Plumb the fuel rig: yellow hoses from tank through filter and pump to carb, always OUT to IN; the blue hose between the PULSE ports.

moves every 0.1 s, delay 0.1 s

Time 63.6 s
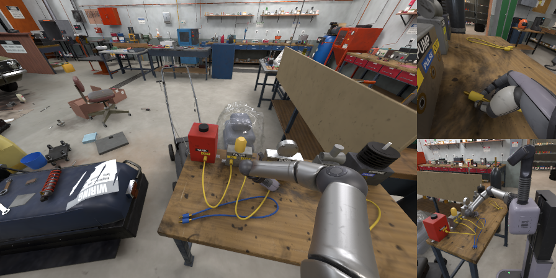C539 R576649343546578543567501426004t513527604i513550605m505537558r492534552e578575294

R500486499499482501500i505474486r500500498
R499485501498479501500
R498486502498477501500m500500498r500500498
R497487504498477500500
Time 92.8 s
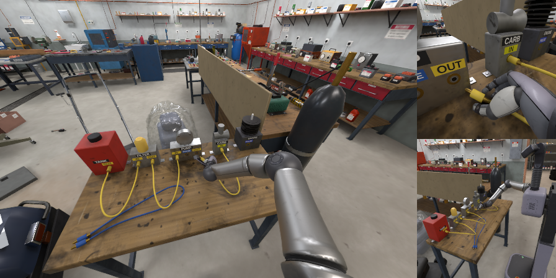C539 R491650380446567551569502572011t512523604i513556606m505537562r492534555e548576308

Rt500504500i501494500
Rt500504500i501494500
Rt501500500i500498500
Rt501510497i501489496m500500499r500500499
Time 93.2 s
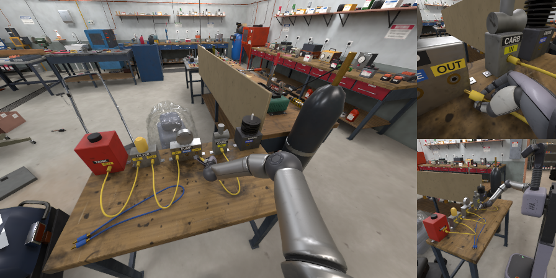C539 R491650380446567551569502572006t512526605i513552606m505537562r492534555e548576308

Rt503521491i504479490m500500497r500500497
Rt503529487i505473486
Rm500500497
R499496498499502499500t503528487i505474486m500500497r500500498
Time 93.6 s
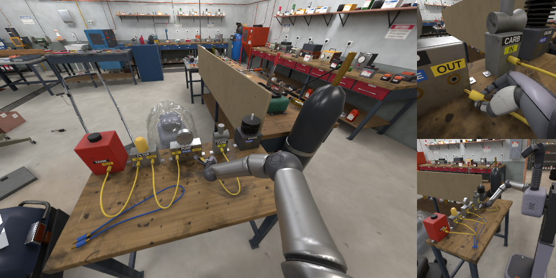C539 R491650380446567551569502572004t513527604i513550605m505537560r492534552e548576308

R499491496498506498500r500500498
R498486494497512496500m500500497r500500498
R496484492495517495500
R494484491494521494500m500500498r500500498e476492503
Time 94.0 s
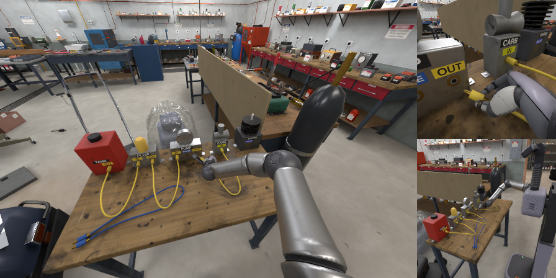C539 R491648379451569553575501566004t512528604i514550605m505537556r492534550e545574309

R491485490492523494500m500500498e472496503
R489487489492524494500
R487489489491524495500t505527487m500500498r500501498
R486490489491524495500
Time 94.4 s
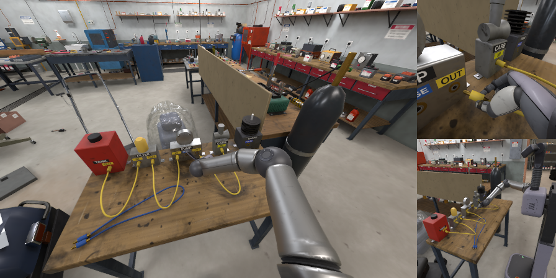C539 R489644377469576557589501546003t511528604i514550605m505537554r492534549e536573310

R485491491491524496500
R485492494491521496500
R485493500493517497500
R488495502495511499500
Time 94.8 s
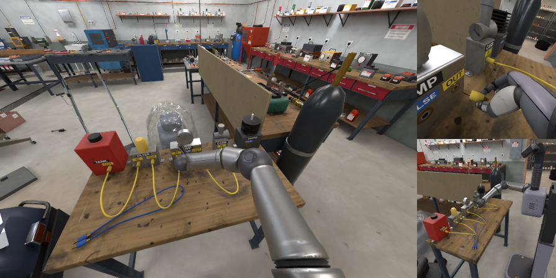C539 R486641375487583555597500522003t511528604i514550605m505537553r492535547e524575309

hold
R496497501499503500500
hold
R499499499t507527488r499501500
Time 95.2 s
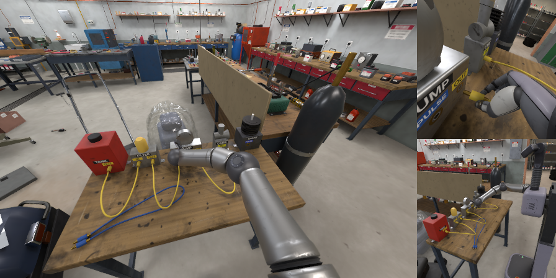C539 R484641375492585553599500515003t511528604i514550605m505537553r492535547e520577308

hold
R500499499
R502499501500501500500
R503498502500503500500
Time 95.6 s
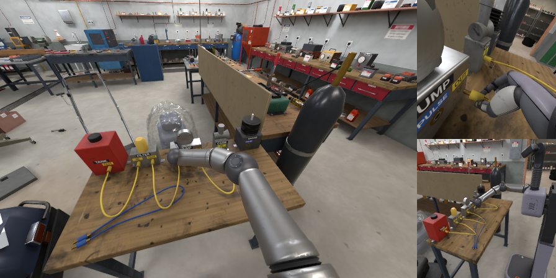C539 R483641375492585553599500515003t512528604i514550605m505537553r491536547e520577308

R502498504
R499498506
R498499507
R497499507
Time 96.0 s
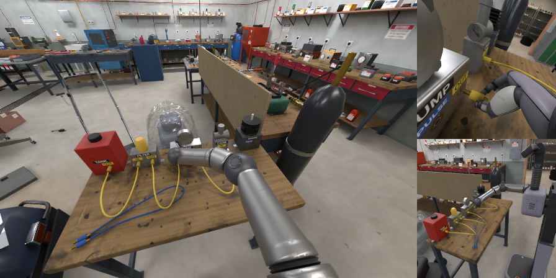C539 R484641377493585553599500512004t513528604i514550605m505537553r491536547e518578308

R498499505
hold
hold
hold
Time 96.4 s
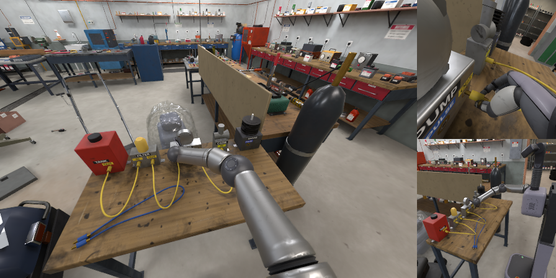C539 R484641379493585553599500512003t512528604i514550605m505537553r491536547e517579308

R500499500
hold
R499498501t507527487
R497497502
R495497504
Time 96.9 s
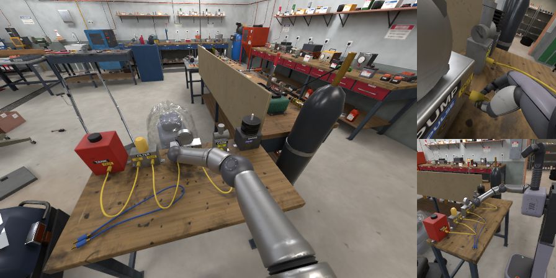C539 R483640379493585553599500512003t512528604i514550605m505537553r491536547e516579308

R494497506
R493497508500500501500
R493497509500500503500
R494497510499500507500
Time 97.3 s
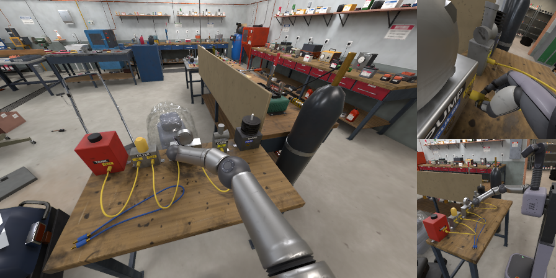C539 R482640381493585552599501512003t512529603i514551605m505537553r491536547e513580307

R495498511498500513500
R496499511497500518500t509524489m500501500
R497499510496499521500
R497498508496499523500t505524489i506470485
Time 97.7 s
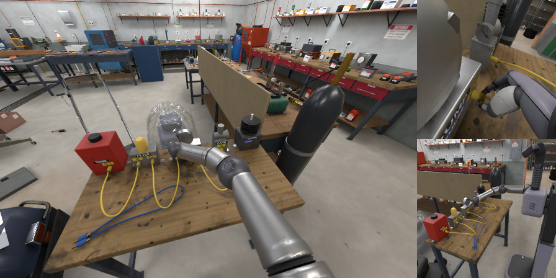C539 R481640383485585550599511511002t511530603i513553606m505537553r491536547e515580308

R497499508496499524500
R499500505496499521500
R502502500
R502502497
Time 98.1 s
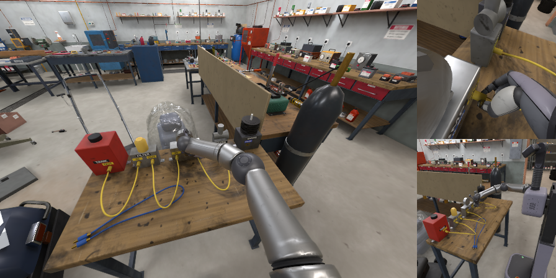C539 R481640383463581546592537510002t509531603i513553606m505538553r491536547e527578311

R501502497
hold
Rt505525488i506471486
hold
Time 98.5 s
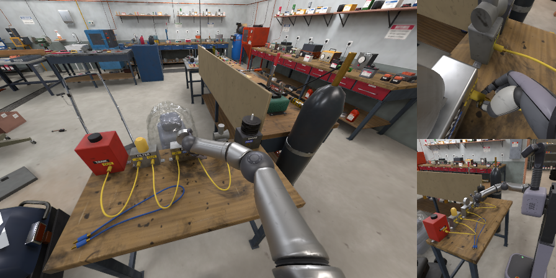C539 R482640382460580545591540510003t511529603i513552605m505538553r491536547e531577310

hold
Rt502514495i503485495
Rt500501500i500501500
Rt500499500i499502500
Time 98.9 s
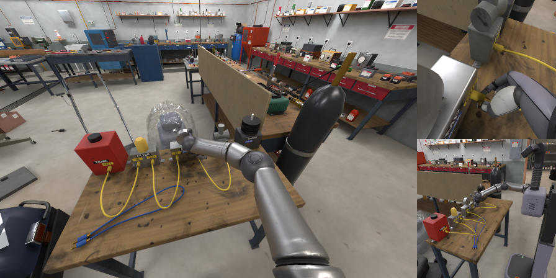C539 R482640382460579545591540510004t510529604i514552606m505538553r491536547e531577310

R499500499t500498500i499502500
Rt500497500i499503500
Rt501494500i500505500m500500502r500499502
Ri500504500m500497504r500498505
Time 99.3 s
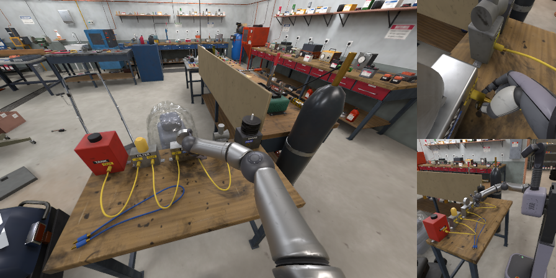C539 R482640382459580545591540511010t511525604i512557606m505538553r491536547e531577310

Rt501496501i500501500m500499503r501498506
Rt501498501m500499506r501499505
Rm500500503r500500504
R501497498
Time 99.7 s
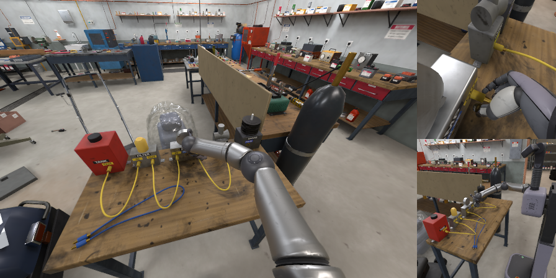C539 R482640382459580545591540511014t512521605i513559606m505536559r492534554e531577310

R502495497t501500500m500500502
R503489493
R503482488
R497478481501497500500m500500502
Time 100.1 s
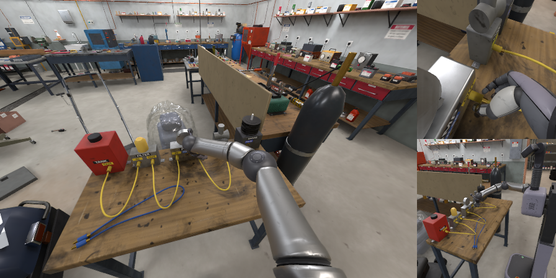C539 R483638380460580545591540511014t512521605i513558606m505536561r491534555e533575310

R488479474502491499500
R477483470503484498500m500501501
R469488468504479497500
R464492468505476496500
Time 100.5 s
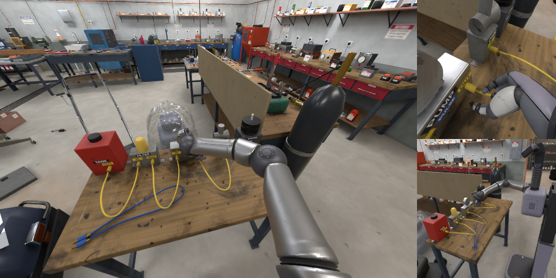C539 R478632372455579542589538524014t513521605i513558606m505536562r491534555e537570309

R462494468505475496500
R462496468505475497500e495497500
R462496468505475498500
R462496469506475499500
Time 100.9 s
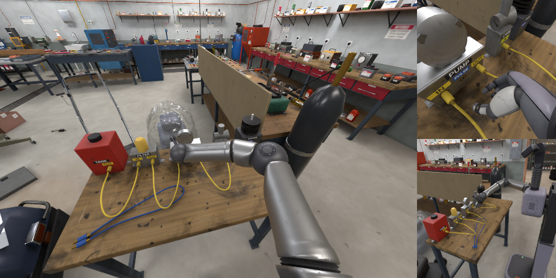C539 R466631362448579533581533549014t513521605i513558606m505537562r491534555e536568309

R462497469506475499500
R462498469506475499500
R462499468506475499500
R462499469506475500500
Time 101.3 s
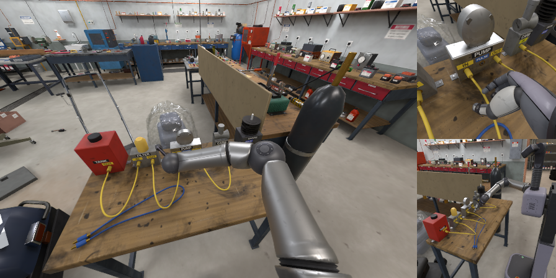C539 R453630352441578523564528571014t513521605i513558606m505537562r491534555e533567309

R462499469506476500500
R461499469506475501500
R461499469506475501500
R461500469506475502500e488506500
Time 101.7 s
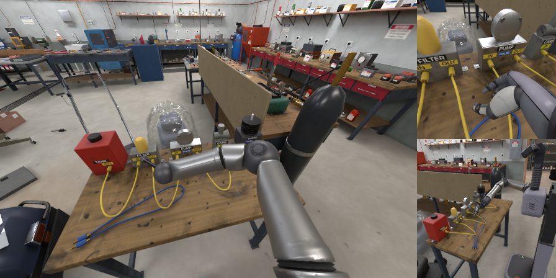C539 R443630344437576513546524586014t513521605i513558606m505537562r491534555e530566309

R462500469506475502500
R462500469506475503500
R462499469505475503500
R462499469505475503500
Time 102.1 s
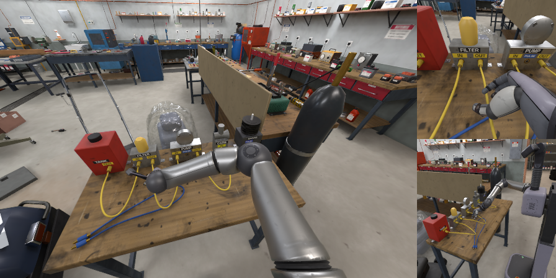C539 R429630332433574498516518597014t513521605i513558606m505537562r491534555e525568309

R461499469505475504500
R461500470505475504500
R461500470505475505500
R462501470504476505500
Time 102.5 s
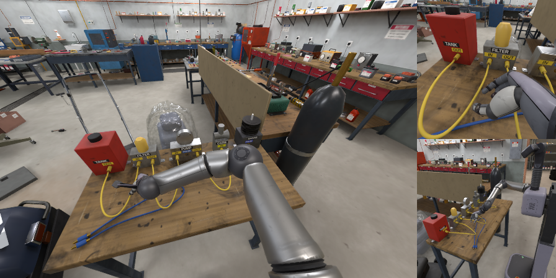C539 R417630323433572483489512599014t513521605i513558606m505537562r491534555e519569308

R462501469504476505500
R461501470503476505500e476507493
R461501470503475505500e474508492
R461501470503475506500e470504489
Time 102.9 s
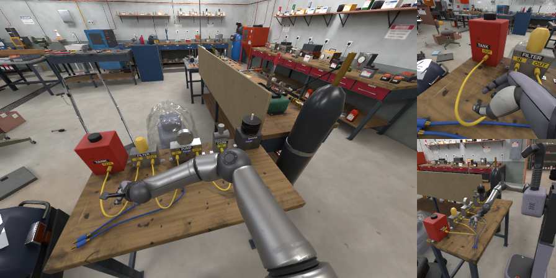C539 R404630313436570468462508592014t513521605i513558606m505537562r491534555e511571306

R461502470503475506500e465499485
R462506470502478505500e462501482
R464511471502484504500e462508481
R470517476501491503500e470518484
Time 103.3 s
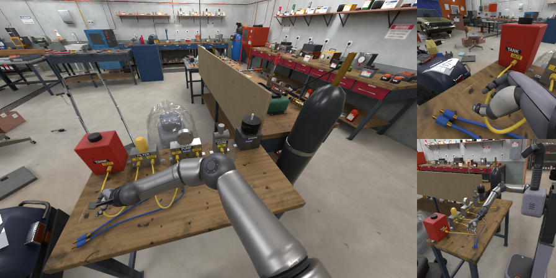C539 R394632304441567455442503581014t513521605i513558606m505537562r491534555e503571302

R479523483e479523489
R489521490e489522493
R495514496e496516497
hold
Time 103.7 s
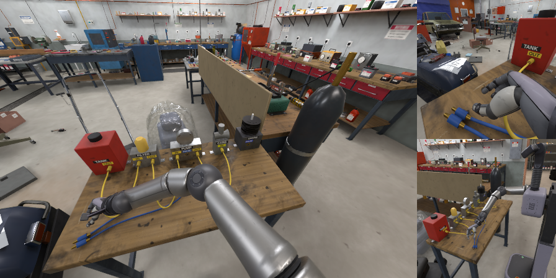C539 R387638299442567453438502578014t513521605i513558606m505537562r491534555e495578298

hold
hold
hold
hold
R501500499
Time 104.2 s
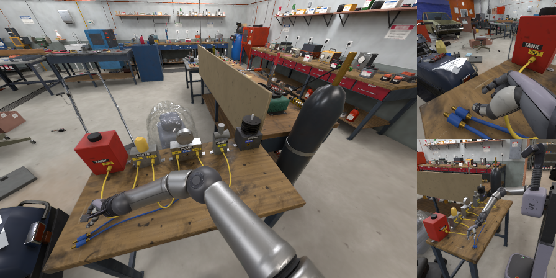C539 R387639299442567453438501578014t513521605i513558606m505537562r491534555e495579298

R502504498
R503511495500501499500
R504518493
R505523493
R504525494500501500500
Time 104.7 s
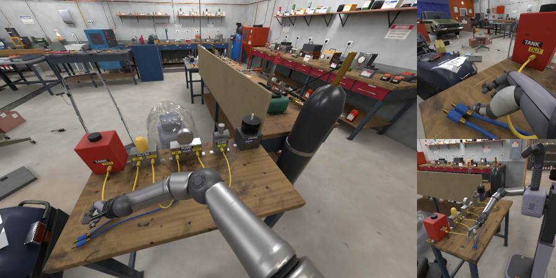C539 R388642298442567453438502579014t513521605i513558606m505537562r491534555e496582298

R503522496
R499516498
R493509499r501499500
R488505497
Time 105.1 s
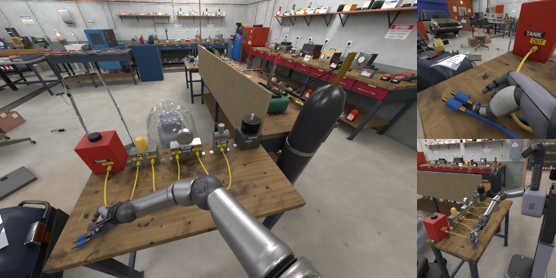C539 R388649297442567454439502579014t513521605i513558606m505537562r491534555e496590297

R485501495
R485500493
R485499492
R488499493
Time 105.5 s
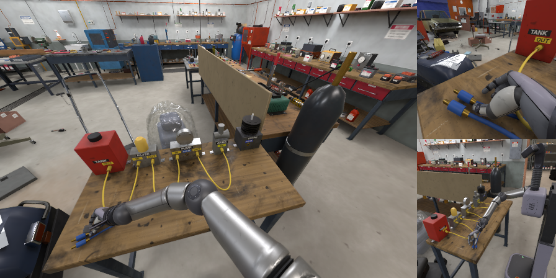C539 R384650295442567454439502579014t512521605i513558606m505537562r492533555e491589294

Rr500501501
hold
hold
Rr499500500
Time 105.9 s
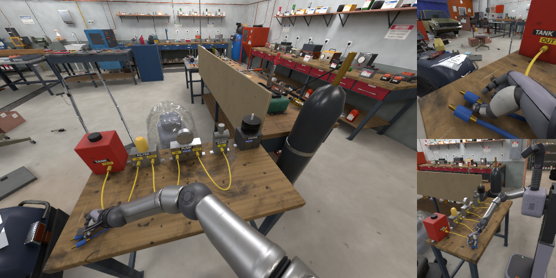C539 R382650294442567454439502579014t512521605i513558606m505537562r492534556e489589292

hold
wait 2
R500500499
R500501499r500500499
hold
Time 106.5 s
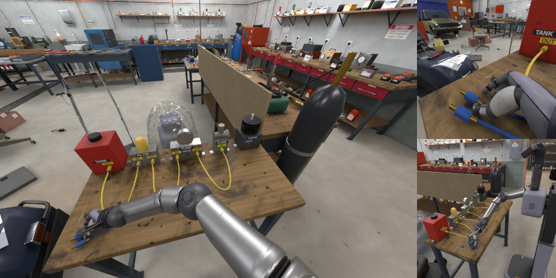C539 R382650294442567454439502579014t512521605i513558606m505537562r491534556e489589292

hold
hold
hold
R503501495500503499500r501500500
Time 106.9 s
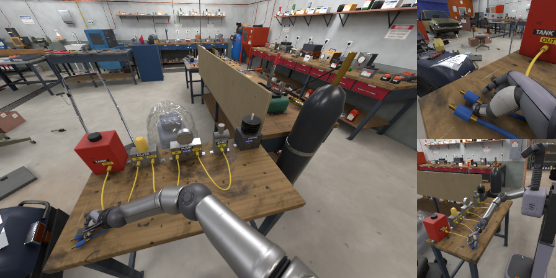C539 R382650294442567454439502579014t512521605i513558606m505537562r491534555e489589292

R504500492500505500500e512517505
R502499491500506500500e509518503
R498499492e504513499
R496499495e499506497
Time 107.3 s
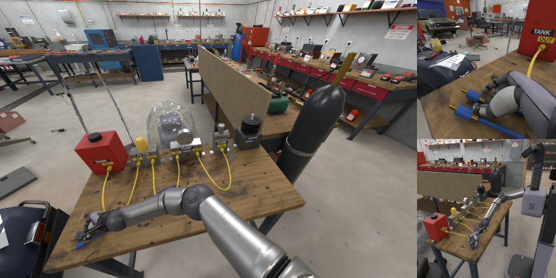C539 R382651292440567456443502582014t513521605i513559606m505537562r492534555e491594293

hold
hold
hold
hold
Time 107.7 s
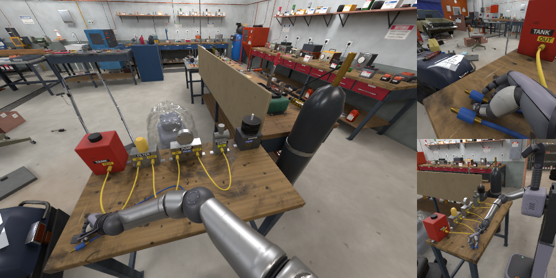C539 R381651291440567457444502583014t513521605i513558606m505537562r492534555e491594292

Rt500506500i500493500
hold
Ri501493500
Rt500505500i501493500
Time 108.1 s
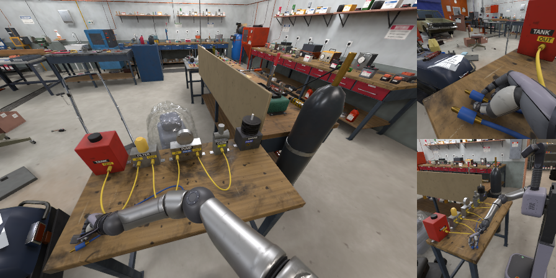C539 R381650291440567457444502583007t513525605i513553606m505537562r492534555e491594292

Rt500506498i501492498
Rt502519494i503481493m500500498r499500498
Rt503529487i505471485m500500497
Rt504532486i506469484r500500497
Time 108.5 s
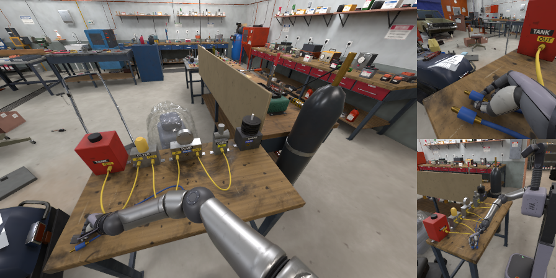C539 R381651291440567457444502583005t512526605i513550606m505537561r492534554e491594292

R501495499m500500497
R503488498r500500498
R510480497500502500500t504531485m500500497r500500498
R522475495500505499500i506469483r500500498
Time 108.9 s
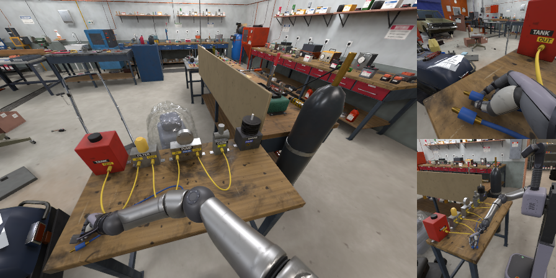C539 R382649291440567457444502583004t512527605i514549606m505537558r492534552e492593294

R536473496501510499500
R550474500501515498500m500500498r500500498
R560475506502519498500e549498526
R565477513502522498500
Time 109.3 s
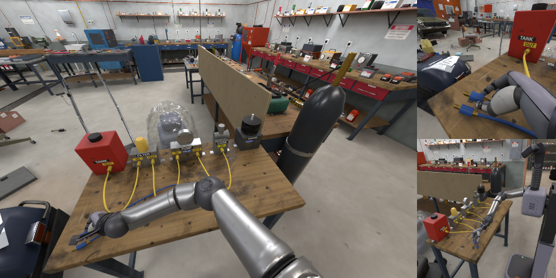C539 R391642290437568463451502587003t510527604i513550606m505537556r492534550e501591300

R567480518502523498500t506531486m500500498r500501499
R567483522501523497500
R567486524501523497500e548493513
R566489527500523496500m500501499r500501499e547493510
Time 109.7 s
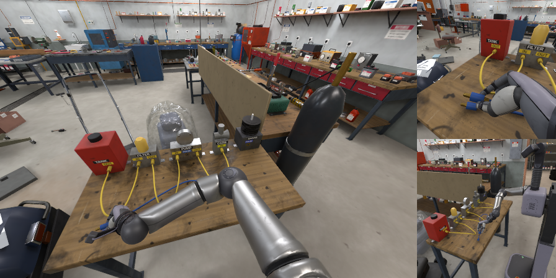C539 R411635296432570480473501596003t508527604i513549606m505537554r492535548e516589307

R565491529500524496500e545494507
R564492531500524496500e542493504
R563493532500524496500e542493502
R563493533500524496500e543493500
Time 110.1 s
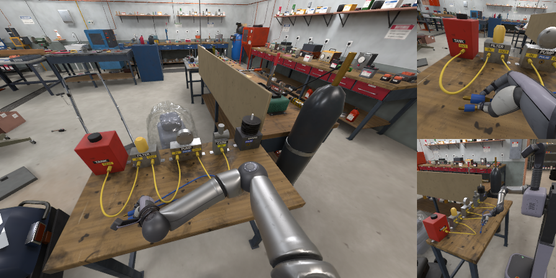C539 R432632305431573498499502600003t505528604i514549606m505538553r492536547e531587309

R563493533500524496500
R562494534500523496500
R561496534500523496500
R560498536499523497500e539496491
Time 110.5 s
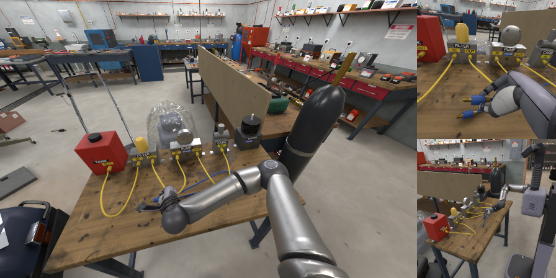C539 R454630318437576517527502596002t503528604i514548606m505538553r492536547e548584308

R560499537499524497500
R560500538499524497500
R560501538499524496500
R559500538499524496500
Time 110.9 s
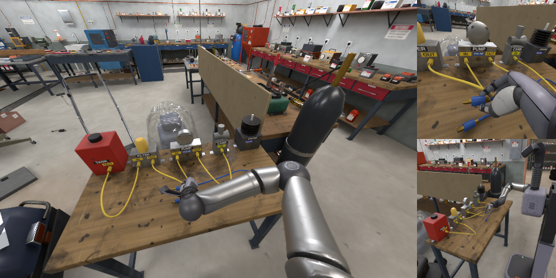C539 R471630329444577529548502588002t502528603i514547606m505538553r492536547e557584306

R559500538498524496500e528497488
R559499538498524497500e527499487
R559499539498524497500
R558499539498524497500t521528490i503483490
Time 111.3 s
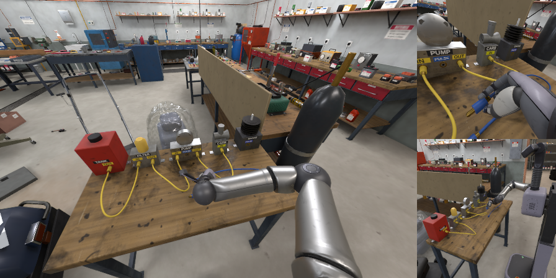C539 R493630343458580542572501570000t492533600i516533600m505538553r492536547e568581301

R558499539498523497500t522522492i502493496
R558499538498523498500t508508496i500502502
R557499537498523498500i500501501
R543499527498517499500
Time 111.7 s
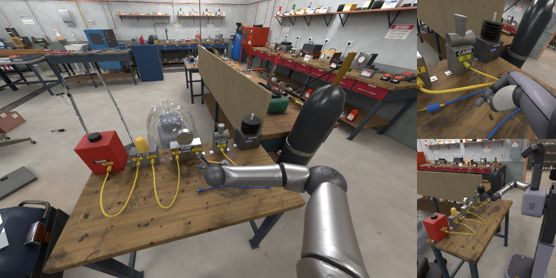C539 R510630354470582548585500552000t509550596i518522594m505539552r492536547e573580299

Rt505506498i500499500
Rt502481509i496518511m500497510r500498508
hold
Rt503486506i497515508
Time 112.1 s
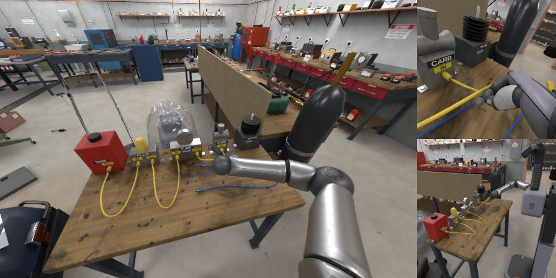C539 R520630361478583551592501539000t510547598i518524596m505538555r492535549e574579297

R499499499t504493503i498509504
R497499498t501489503i497521506r500500501
R492499494t505479503i496531504m500501500
R485499489i496534503
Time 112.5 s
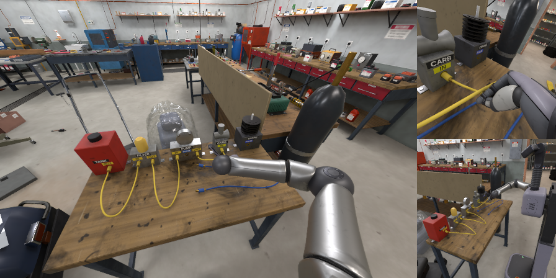C539 R520630361478583551592500539000t506539602i516535602m505536563r492534555e574579298

R477498483i497533499
R472498479500497500500i498521498
R471498478501491501500
R471498479502484501500i500492502
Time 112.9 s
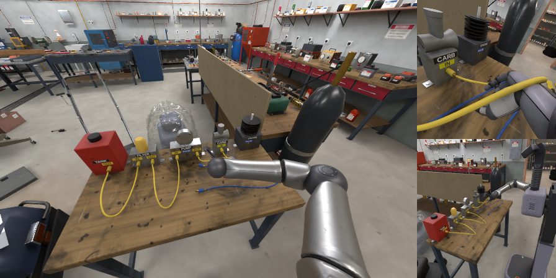C539 R514630356478583551592500540021t513521604i512572603m505537563r492534556e570579300

R474498480503479502500i501486503
R475498480503477502500i501487502
R475497480503477503500i501493501
R474496479503476503500
